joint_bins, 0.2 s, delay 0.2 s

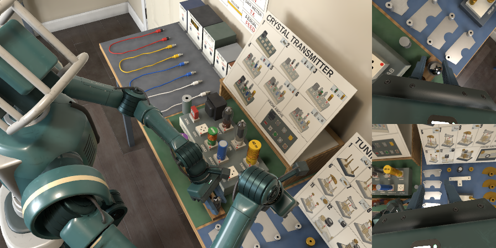R joints 49 56 -16 106 -115 98 14, 519 -359 272, 54 12 -83, 21 -98 0, 48. L joints 58 -8 -77 78 -136 68 21, 438 -216 51, 27 -45 -85, -86 -50 -1, 38. Torso joints 365. Base. Camera 118 -671 1080, 27 59 -76, 91 -42 0

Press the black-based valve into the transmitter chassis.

128 128 128 128 128 128 128 111 128 128 128 129 128 128 128 67 128 128 128 128
